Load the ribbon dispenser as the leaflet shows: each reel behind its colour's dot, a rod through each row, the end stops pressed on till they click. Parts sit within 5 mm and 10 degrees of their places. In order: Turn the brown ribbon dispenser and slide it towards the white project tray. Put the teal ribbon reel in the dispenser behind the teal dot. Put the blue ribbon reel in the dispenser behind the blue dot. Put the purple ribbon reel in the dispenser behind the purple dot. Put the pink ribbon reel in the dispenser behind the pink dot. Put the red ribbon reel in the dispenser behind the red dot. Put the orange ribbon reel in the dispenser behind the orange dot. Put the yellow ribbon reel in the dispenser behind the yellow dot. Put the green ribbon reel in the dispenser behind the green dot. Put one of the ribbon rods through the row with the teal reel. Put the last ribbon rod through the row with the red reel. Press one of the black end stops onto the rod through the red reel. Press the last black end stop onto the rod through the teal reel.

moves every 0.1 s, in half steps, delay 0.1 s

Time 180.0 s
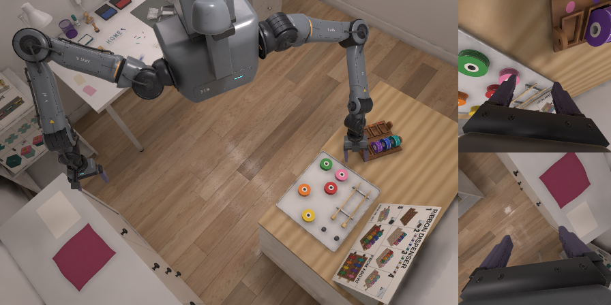C564 R334785364495599484406489467094e335665431 L614849405517589457596476488072e598739495

L472506477479486525500
L463512473483486522500
L456518469485488519500
L456520469490492515500
L464518474493496510500
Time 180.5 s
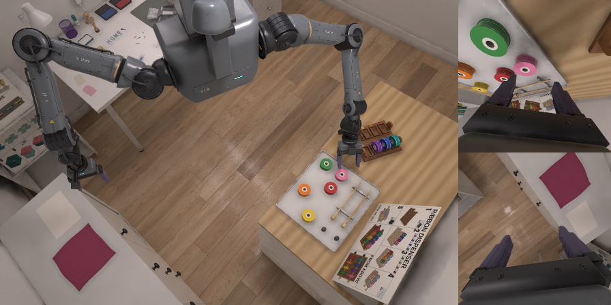C564 R334785364495599484406489467094e335665430 L604852398505582444600496504072e595745496

L479512484497498505500
L490506493
L497502498
L497500501499500502500
hold
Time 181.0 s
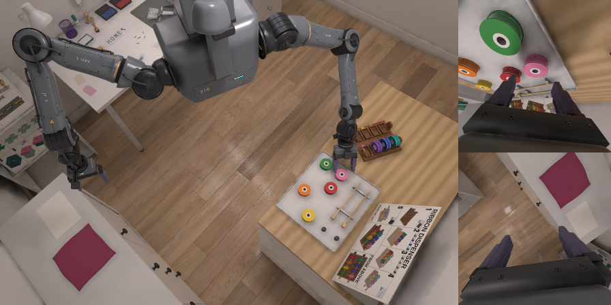C564 R334785364495599484406489467094e335665430 L600854395503581442600500505072e593750495

hold
L499506497
L499514497
L498528496
L499538494
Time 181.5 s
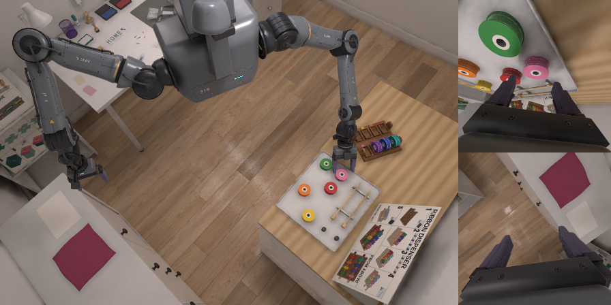C564 R334785364495599484406489467094e335665430 L600856395503581442600500505072e592751494

L498540492
L500536493501500498494
L501524496
L501512498
L501504498500500500494
